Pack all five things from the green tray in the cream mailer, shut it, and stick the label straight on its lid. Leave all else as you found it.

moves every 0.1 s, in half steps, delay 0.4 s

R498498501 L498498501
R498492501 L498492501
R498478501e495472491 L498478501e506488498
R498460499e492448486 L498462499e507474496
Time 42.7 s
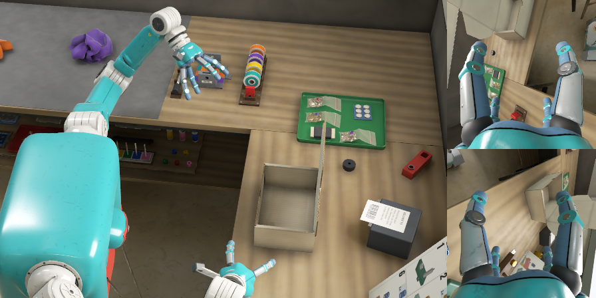C543 R507827487519565573591460512126t500427623i572500623m500572623r428500623e462840407 L484808639555566448427506431126t500573623i573500623m500427623r427500623e411830672

R498448499e492438488 L498450499e506460498
R498446501e496442493 L498446499e504454499
R500450500e494446495 L500448500e502456499
R500454500e493450496 L498454501e499460498
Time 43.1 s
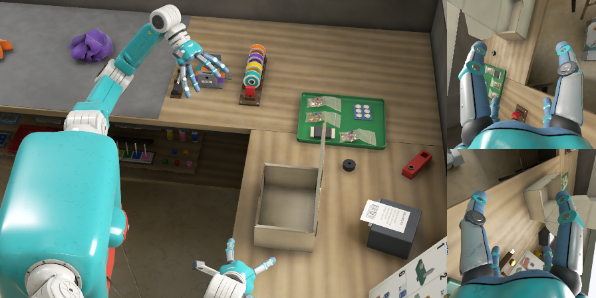C543 R507823487519565573591460512126t500427623i572500623m500572623r428500623e461834406 L484803639555566448428506431126t500573623i573500623m500427623r427500623e412826672

R498456499e492450494 L498456501e499460498
R498456501e494450493 L500456500e499458498
R500460500e494452495 L500458500e499462498
R500468500e490460495 L500468500e497470497
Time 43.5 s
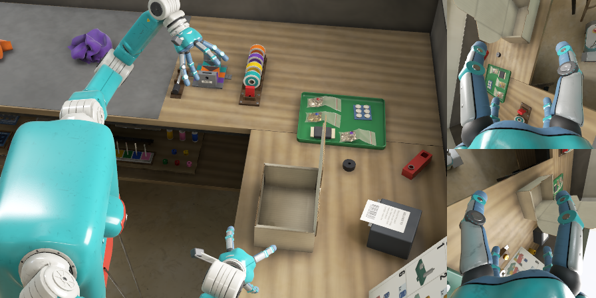C543 R507812487519565574591460512126t500427623i572500623m500572623r428500623e460822405 L484793639555566448427506431126t500573623i573500623m500427623r427500623e413816672

Re492476494
hold
hold
hold
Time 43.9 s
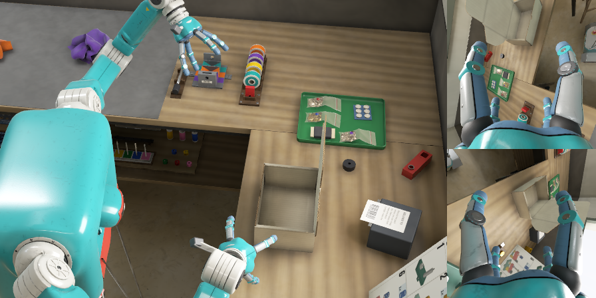C543 R507804487519565573591460512126t500427623i572500623m500572623r428500623e459812404 L484785639555566448428506431126t500573623i573500623m500427623r427500623e413808672

hold
hold
R502496501499500498500
R507494502500500492500
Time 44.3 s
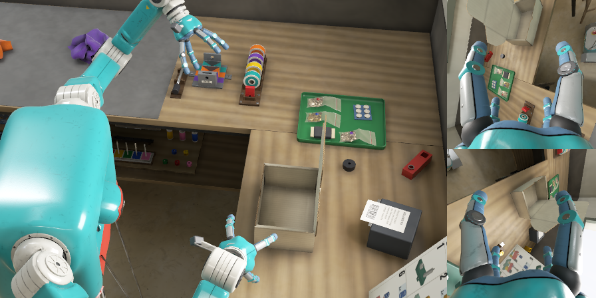C543 R507804487519565573591460512126t500427623i572500623m500572623r428500623e459811403 L485785639555566448427506431126t500573623i573500623m500427623r427500623e412808671

R516490504497502484500e501488496
R524484505495502474500e502478493
R534478509494502464500e502474493
R542472509494500456500e502470493
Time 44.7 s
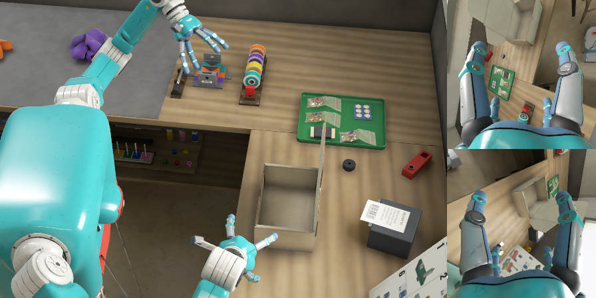C543 R508804487521565573590458512126t500427623i572500623m500572623r428500623e459811403 L484785639555566448427506431126t500573623i573500623m500427623r427500623e412808671

R548462507489500447500e504464491
R550452508486498437500e504458491
R549442511483496428500e498452486
R543432511479492419500e496448487
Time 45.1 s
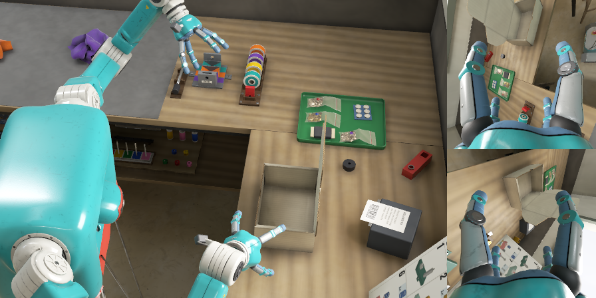C543 R516800489537561570577438513126t500427623i572500623m500572623r428500623e459805402 L484785639555566448428506431126t500573623i573500623m500427623r427500623e412808671

R531422512475488412500e494448487
R519414515469482407500e489442484
R502410520465478402500e485438484
R482412524460474399500e483442484
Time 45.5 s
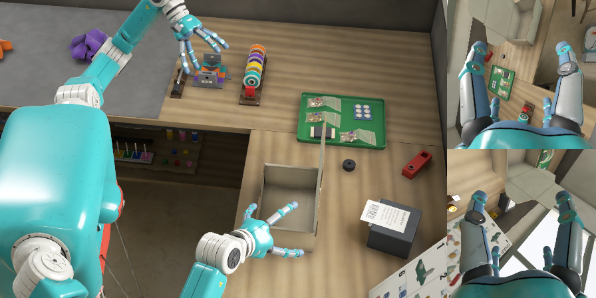C543 R527788491562543566535410525126t500427623i572500623m500572623r428500623e460795400 L484785639555566448428506431126t500573623i573500623m500427623r427500623e412808671

R462420528458470398500e480446487
R445430533456468398500e475440486
R431448534458464406500e476446490
R420464533459460414500e477454492
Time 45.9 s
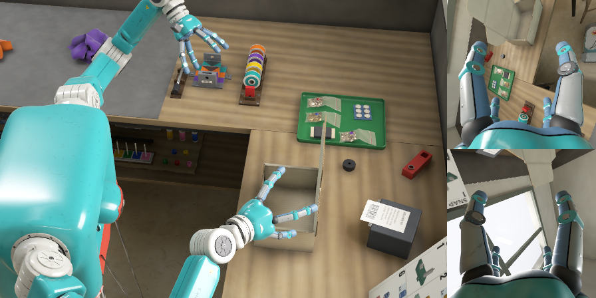C543 R529772494571514569473415546126t500427623i572500623m500572623r428500623e458785397 L484785639555566448427506431126t500573623i573500623m500427623r427500623e412808671

R417484528458460427500e477458494
R419504523456460436500e478456496
R417530516449456438500e476456496
R426546503447460447500e476464496
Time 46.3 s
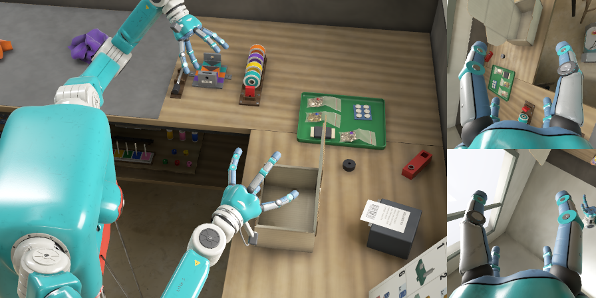C543 R515758502549492587414481547126t500427623i572500623m500572623r428500623e452771394 L484785639555566448427506431126t500573623i573500623m500427623r427500623e412808671

R440558488446466455500e476468496
R453568474443470460500e476470496
R464570461443472467500
R475570451444478472500
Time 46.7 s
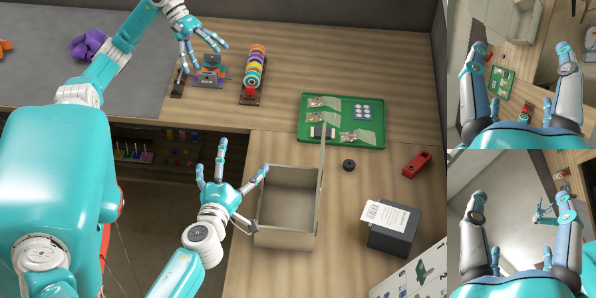C543 R498763505520508598407533517126t500427623i572500623m500572623r428500623e447762393 L484785639555566448427506431126t500573623i573500623m500427623r427500623e412808671

R486566444445482476500
R493558440448486480500
R499548438453490482500
R502540441460494484500
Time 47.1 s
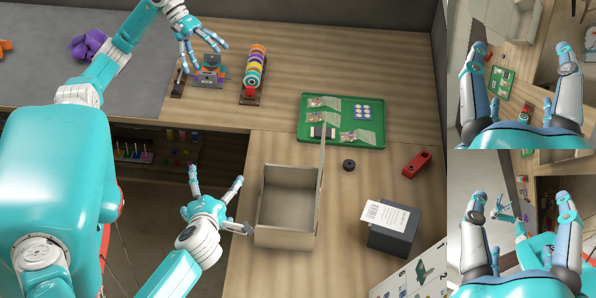C543 R489779497508544589419555480126t500427623i572500623m500572623r428500623e441757392 L484785639555566448427506431126t500573623i573500623m500427623r427500623e412808671

R503530447466496489500e485488498
R503522453471498492500e487488499
R502514464477500494500e489492499
R500510477486500496500
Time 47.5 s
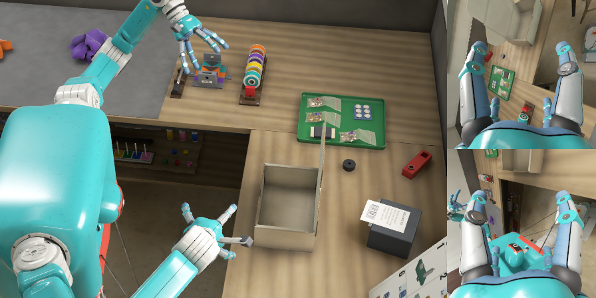C543 R489792484509571570429554454126t500427623i572500623m500572623r428500623e437755391 L484785639555566448427506431126t500573623i573500623m500427623r427500623e412808671

R501504489493500498500
hold
hold
R498496501
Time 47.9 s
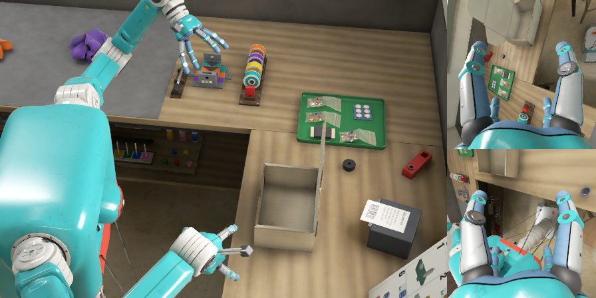C543 R490796476512581557432549445126t500427623i572500623m500572623r428500623e435753391 L484785639555566448427506431126t500573623i573500623m500427623r427500623e412808671

hold
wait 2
R498496501
hold
R498496499
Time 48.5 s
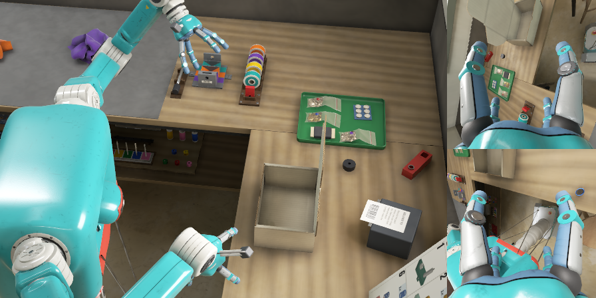C543 R490796475512582556432548444126t500427623i572500623m500572623r428500623e435753391 L484785639555566448427506431126t500573623i573500623m500427623r427500623e412808671

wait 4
L501498498
L506498492
L511496487501500502500
L516496483
L519498478501500504500e522492498
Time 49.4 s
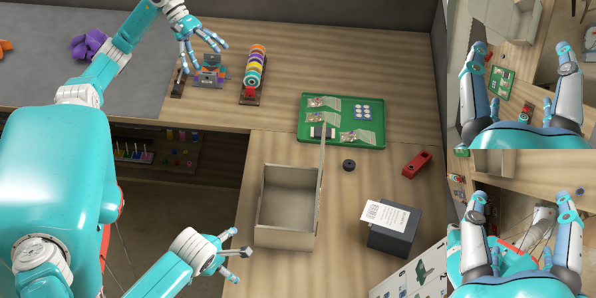C543 R490796475512582556432548445126t500427623i572500623m500572623r428500623e435753391 L484785639555566448427506431126t500573623i573500623m500427623r427500623e413808671

L521498473
L527498469503500503500
R498498501 L528498467504500505500
L529498464504500505500e529478498
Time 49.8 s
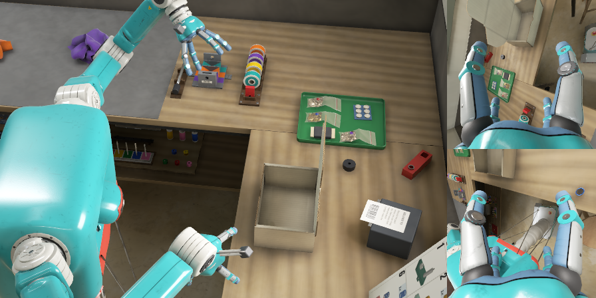C543 R490796475512582556432548445126t500427623i572500623m500572623r428500623e435753391 L487785637554566448427505431126t500573623i573500623m500427623r427500623e414806672

L531498462503498503500e534480494
L532500460504498505500
L532500460506496505500
L530502460506496505500e529466494
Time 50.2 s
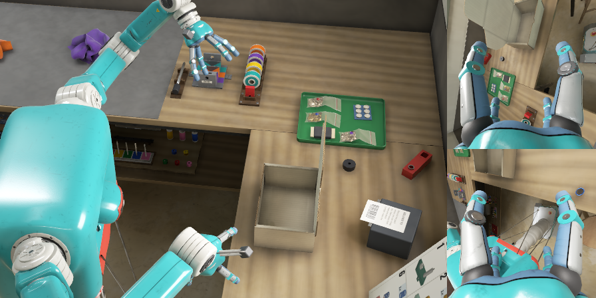C543 R490796475512582556432548445126t500427623i572500623m500572623r428500623e435753391 L493785629551570450427504432126t500573623i573500623m500427623r427500623e421801671

L530502460506494505500e526466495
L529504463507492504500e520462496
L528506467507490504500e521460494
L527506471507490502500e515458496
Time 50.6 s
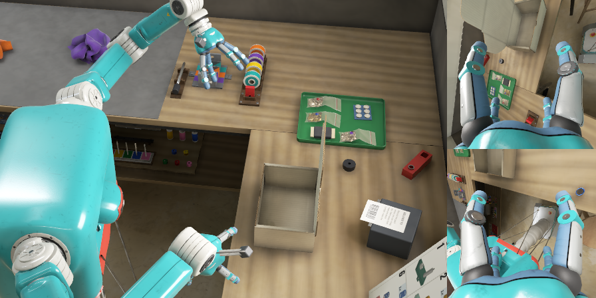C543 R490796475512582556432548445126t500427623i572500623m500572623r428500623e435753391 L499785622550573453428504430126t500573623i573500623m500427623r427500623e426797670

Re500500500 L527506478507488502500e513454494
L524506483509486502500e510452493
L524508489509484502500e507454494
L522510496506484500500e502454493
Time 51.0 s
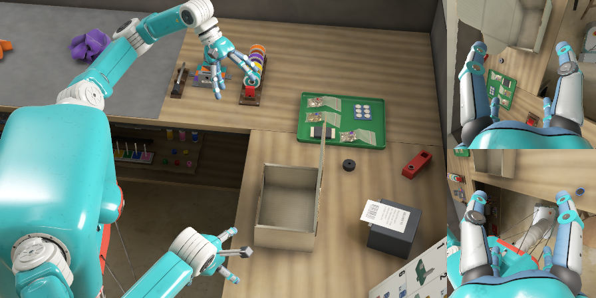C543 R490796475512582556432548445126t500427623i572500623m500572623r428500623e435753391 L507787613549577460433505426126t500573623i573500623m500427623r427500623e432786669

L520508503506482500500e498456494
L516508512506480500500e494460495
L515508516504480499500e489460497
L513508523503480497500e483462499
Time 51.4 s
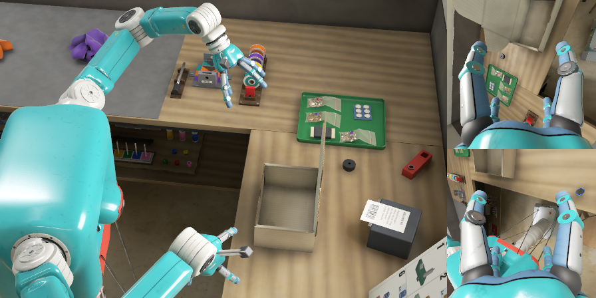C543 R490796475512582556432548445126t500427623i572500623m500572623r428500623e435753391 L513789610552580471441509420126t500573623i573500623m500427623r427500623e434776667

L510506528503478497500e483468499
L509506531501478498500e484468496
L507508533499478498500e480468497
L505506538499478496500e477474500
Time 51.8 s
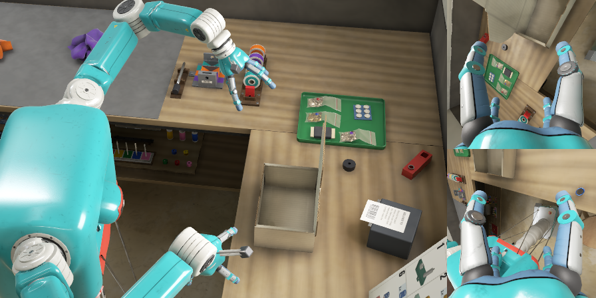C543 R490796475512582556432548445126t500427623i572500623m500572623r428500623e435753391 L517792613556581481453512412126t500573623i573500623m500427623r427500623e432767666

L501508539497480497500e476482503
L499508540497480497500e476484503
L497508538497480497500e477484500
L496508537495482497500e476488503
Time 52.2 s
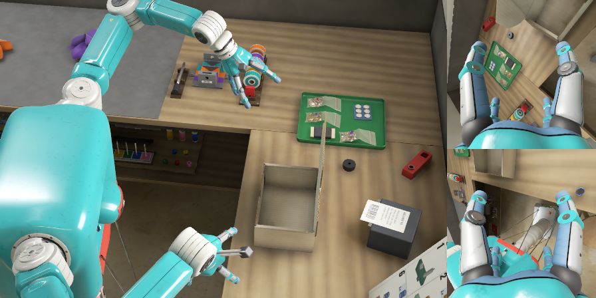C543 R490796475512582556432548445126t500427623i572500623m500572623r428500623e435753391 L519794620560580491469513406126t500573623i573500623m500427623r427500623e428761666

L493508535493484496500e478494502
L493508533493484496500e480494502
L492508529495486497500e482494501
L493508527495488497500e484498503
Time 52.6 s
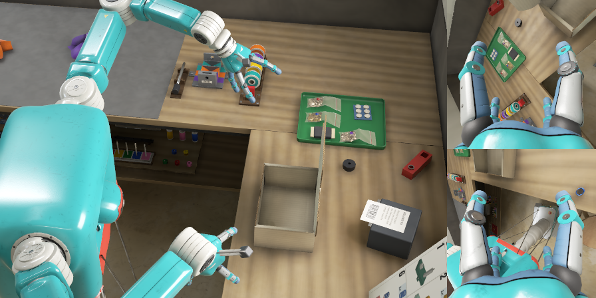C543 R490796475512582556432548444126t500427623i572500623m500572623r428500623e435753391 L519796629562578498483511402126t500573623i573500623m500427623r427500623e423758666

L492508523493488498500e486500502
L493508521493490498500e486500502
L494506516495492497500
L494506514496492499500
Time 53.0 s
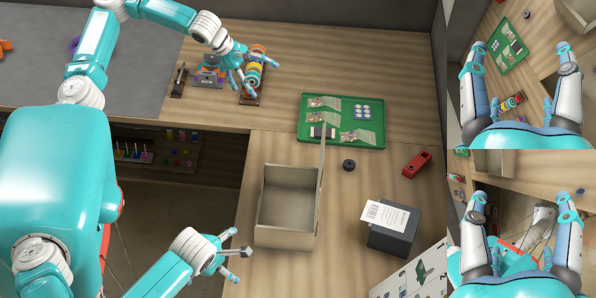C543 R490796475512582556432548445126t500427623i572500623m500572623r428500623e435753391 L518798636564577501494506400126t500573623i573500623m500427623r427500623e419757667

L495506512498494499500
L496502507498496499500
L497500505
L497500503
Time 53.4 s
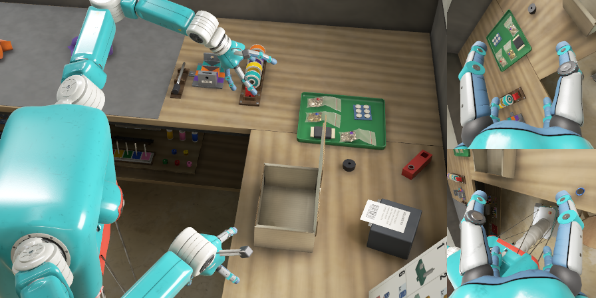C543 R490796475512582556432548445126t500427623i572500623m500572623r428500623e435753391 L517800640565576502502502400126t500573623i573500623m500427623r427500623e416757667

hold
hold
L499496498500498500500
hold
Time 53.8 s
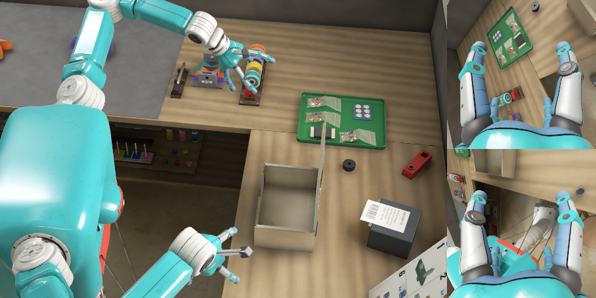C543 R490796475512582556432548445126t500427623i572500623m500572623r428500623e435753391 L517801642566575503504500400126t500573623i573500623m500427623r427500623e415758668

L500496500500500500500t500495500i497500500m500503500r503500500
L498498501t500485504i491500502m500516504r516500504
Lt500481504i491500502m500520505r522500505
Lt500481503i490500502m500520504r522500504
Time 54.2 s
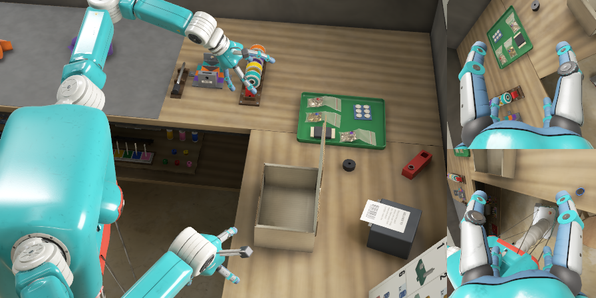C543 R490796475512582556432548445126t500427623i572500623m500572623r428500623e435753391 L517801642566575503505500400126t500573623i573500623m500427623r427500623e415758668

Lt500486501i491500501m500515501r522500502
Lt500489500i492500500m500510500r522500500
Lt500490499i493500500m500508499r522500499
Lt500491498i493500500m500508499r521500497
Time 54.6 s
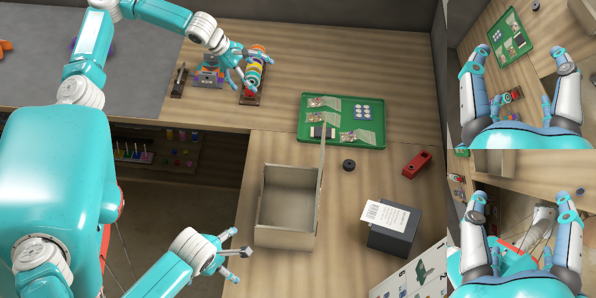C543 R490796475512582556432548445126t500427623i572500623m500572623r428500623e435753391 L517801642566575503505500400103t500558627i565500625m500441627r442500627e415758668

Lt500490496i493500499m500507498r521500495
Li494500499m500507498r520500494
Li494500498m500506497r519500492
Lm500505498r518500491
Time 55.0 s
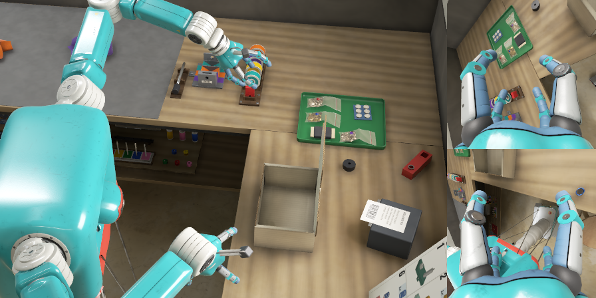C543 R490796475512582556432548445126t500427623i572500623m500572623r428500623e435753391 L517801642566575503505500400075t500543627i556500625m500454627r467500627e415758668

Lr518500489
Lr516500488
Lr515500487
L498494501r514500486
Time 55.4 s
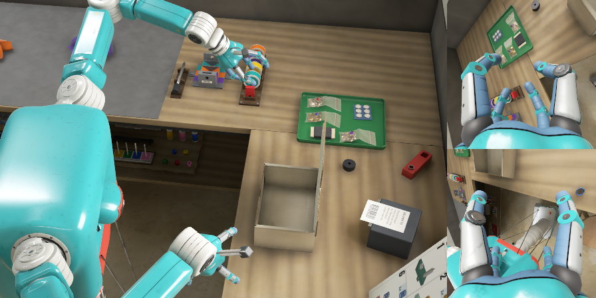C543 R490796475512582556432548445126t500427623i572500623m500572623r428500623e435753391 L517801642566575503505500400059t500535623i548500624m500463624r489500621e415758668

Lr512500485
Lr508500487
Lr505500490
Lr502500491
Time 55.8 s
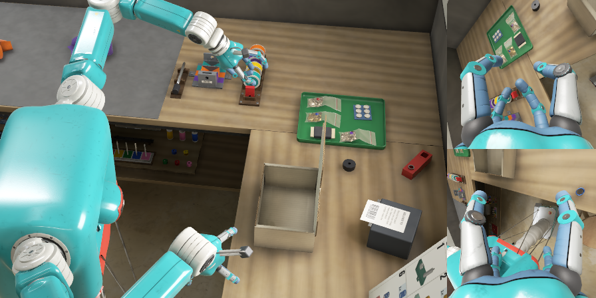C543 R490796475512582556432548445126t500427623i572500623m500572623r428500623e435753391 L517801642565576503505500400057t500535623i547500623m500465624r508500607e415758668

Lr501500492
L498498499r500500493 B500500506
Lr500500493 B500500518
L496498501r499500493 B500500535
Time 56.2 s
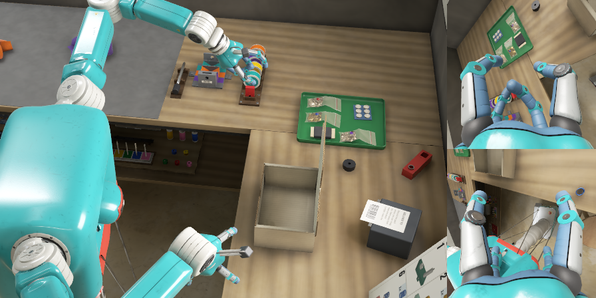C543 R490796475512582556432548445126t500427623i572500623m500572623r428500623e435753391 L517801642566575503505500400057t500535623i547500623m500465624r517500594e415758668

R497496503 Lr499500494 B500501549
L497498503 B500502560
R503498503500498500500 B500503568
B500505573
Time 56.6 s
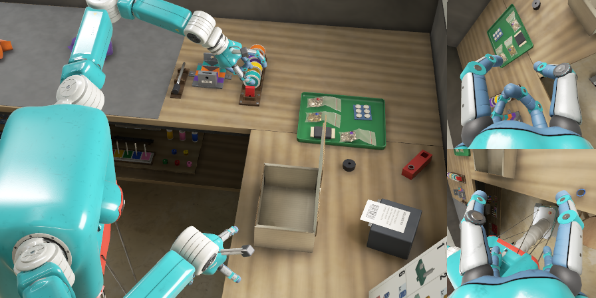C543 R491796478510582557434548442126t500427623i572500623m500572623r428500623e441753392 L513801645565576505508500400056t500535623i547500623m500465624r518500584e408758668

B500507573
B500509569
B501511563
B501513553
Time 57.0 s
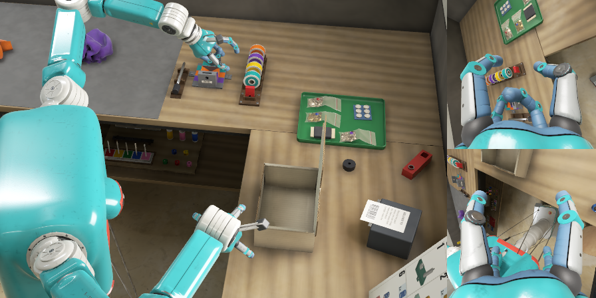C543 R498796495500582558446549431126t500427623i572500623m500572623r428500623e466753402 L489801663563575517525500403056t500535623i547500623m500465624r517500579e381758667

B501514540
R499498498 B502516527
L502498499
R501500498 L504498501 B502517501
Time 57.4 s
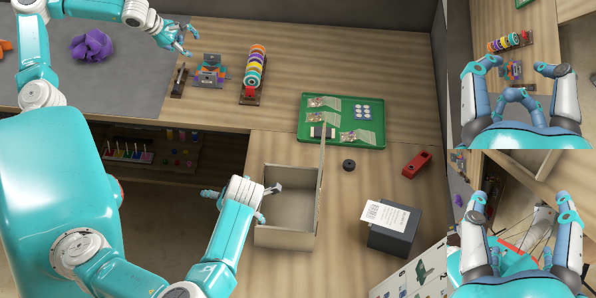C543 R503796514489582557460548422126t500427623i572500623m500572623r428500623e488753416 L462801677559575529544500410056t500535623i547500623m500465624r517500579e356758660

R499498496 B502518499
B501518501
B501518504
B502518507
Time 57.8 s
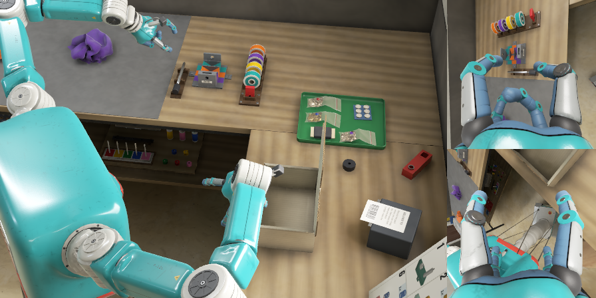C543 R504796521485582556466548420126t500427623i572500623m500572623r428500623e493753420 L452801681557576532550500413056t500535623i547500623m500465624r517500579e350758658

B502518510
B501518510
B501519512
B501519515
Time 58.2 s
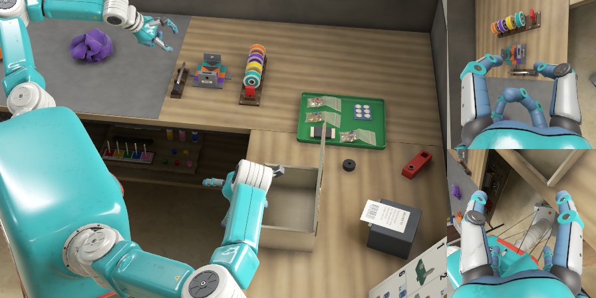C543 R504796521485582556466548419126t500427623i572500623m500572623r428500623e495753421 L451801681557576533550500414056t500535623i547500623m500465624r517500579e349758657

L498498501 B502519515
R500498500 B502520516
B501521513
B501521514
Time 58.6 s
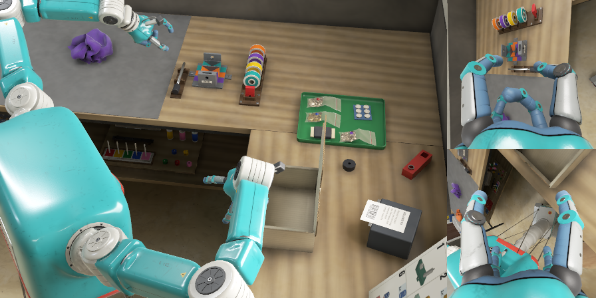C543 R504796524483582555469549418126t500427623i572500623m500572623r428500623e498753424 L447801682556575535553500415056t500535623i547500623m500465624r517500579e345758655

B501521519
B501522517
B501523517
B501523518
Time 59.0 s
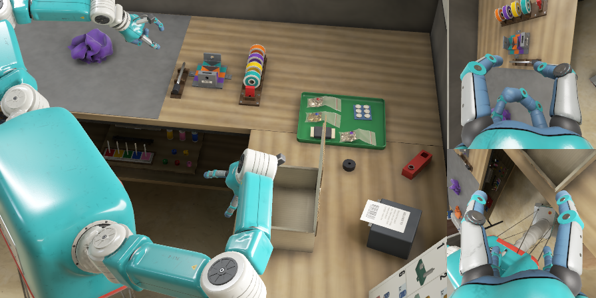C543 R505796528481582554472548417126t500427623i572500623m500572623r428500623e503753428 L441801684554576537556500417056t500535623i547500623m500465624r517500579e339758652

B501524516
B501525517
B500526517
B500526516
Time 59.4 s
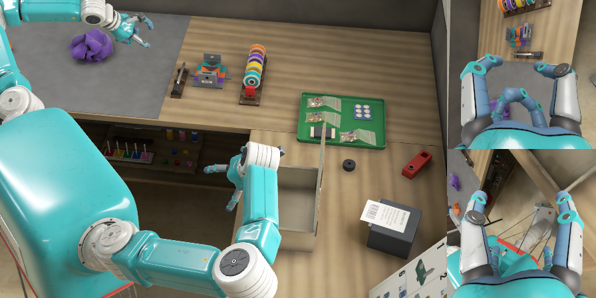C543 R505796533478582553476548416126t500427623i572500623m500572623r428500623e507753433 L433801686552576540560500420056t500535623i547500623m500465624r517500579e334758650

B500527520
B501527518
L500498500 B500500497
B501500486
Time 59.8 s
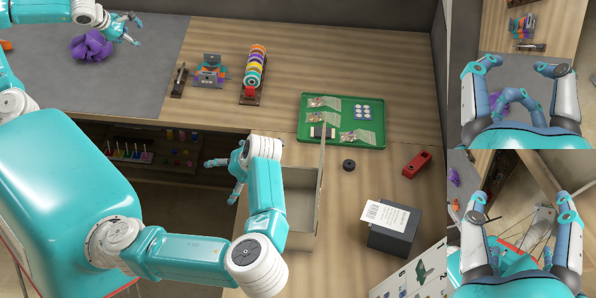C543 R505796538475582552480548415126t500427623i572500623m500572623r428500623e513753439 L425801687550576542564500423056t500535623i547500623m500465624r517500579e327758645

B501500479
hold
hold
hold
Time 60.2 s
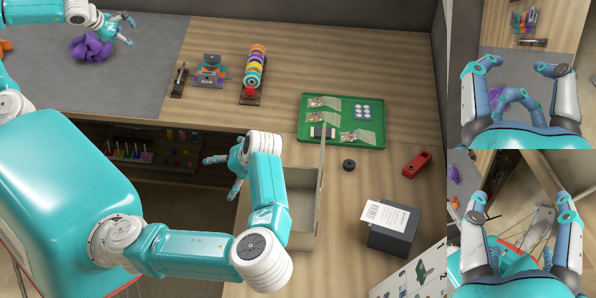C543 R504796540474582552482548414126t500427623i572500623m500572623r428500623e513753440 L422801688550575543566500425056t500535623i547500623m500465624r517500579e326758645

hold
hold
hold
hold
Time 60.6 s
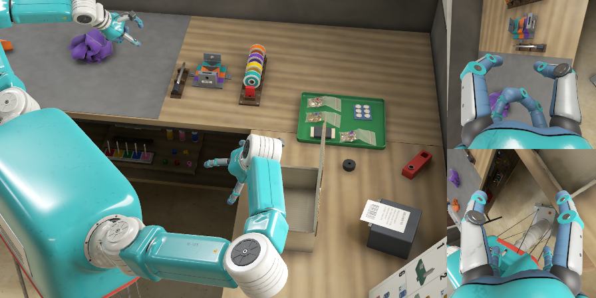C543 R504796538476582552480548415126t500427623i572500623m500572623r428500623e511753437 L426801687551576542564500423056t500535623i547500623m500465624r517500579e329758647

hold
hold
B500500500
hold
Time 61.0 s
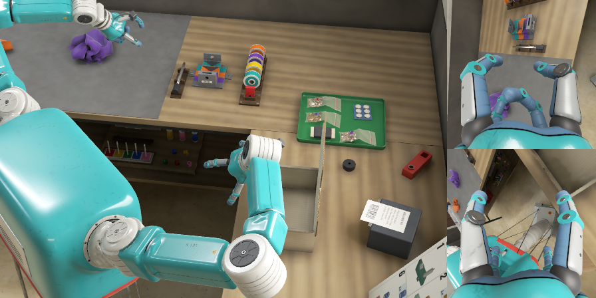C543 R504796537476582552479548415126t500427623i572500623m500572623r428500623e511753437 L427801687551575542563500423056t500535623i547500623m500465624r517500579e330758648

hold
hold
hold
hold
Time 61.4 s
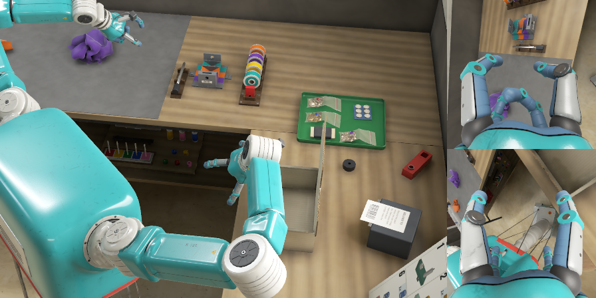C543 R504796537476582552479548415126t500427623i572500623m500572623r428500623e511753437 L427801687551575542563500423056t500535623i547500623m500465624r517500579e330758648

B500500498
B500500494
B500500491
B500500491
